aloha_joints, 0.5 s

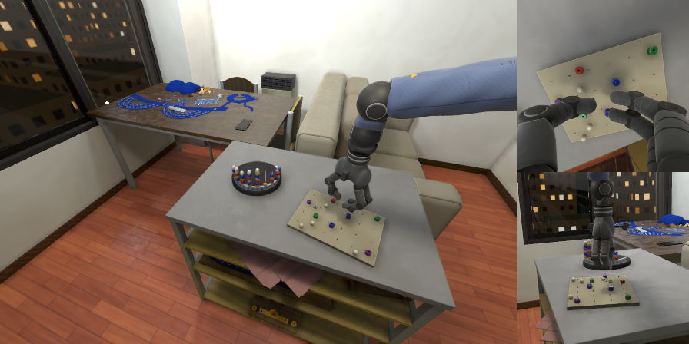R joints 118 41 -123 117 -68 11 -60, 689 -236 85, 1 0 -100, -74 -67 -1, 18, tips 0 -21 158, 15 20 160, -15 20 160. Torso joints 555. Base. Camera 142 2 623, 79 8 -61, 9 -100 0
[2.061, 0.714, -2.152, 2.037, -1.190, 0.199, -1.052, 0.12, 0.000, -0.021, 0.158, 0.015, 0.020, 0.160, -0.015, 0.020, 0.160, 0.555, 0.000, 0.000, 0.000]

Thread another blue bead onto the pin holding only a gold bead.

[2.013, 0.757, -2.193, 2.050, -1.162, 0.126, -1.087, 0.12, 0.000, -0.020, 0.158, 0.015, 0.020, 0.160, -0.015, 0.019, 0.160, 0.554, 0.000, 0.000, 0.000]
